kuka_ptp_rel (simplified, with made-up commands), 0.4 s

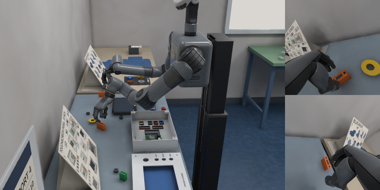R joints 0 30 -1 102 -2 -80 60, 520 -470 128, 1 -1 -100, 60 -80 1, 38, tips 17 19 123, 26 74 124, 6 74 125, -13 40 66. L joints 47 5 -72 72 14 -101 119, 541 -52 77, 0 1 -100, -69 -72 0, 38, tips 17 -20 124, 26 -74 125, 6 -74 125, -13 -40 67. Torso joints 761. Base. Camera 400 1526 928, -6 -91 -41, -100 6 1

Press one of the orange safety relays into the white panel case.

R: PTP_REL {A1 15.35, A2 -2.25, A3 1.05, A4 -24.97, A5 -6.55, A6 -5.28, A7 19.85}
R: GRIP(38.3)
L: PTP_REL {A1 0.00, A2 0.04, A3 0.04, A4 0.20, A5 -0.02, A6 -0.17, A7 0.00}
L: GRIP(38.4)
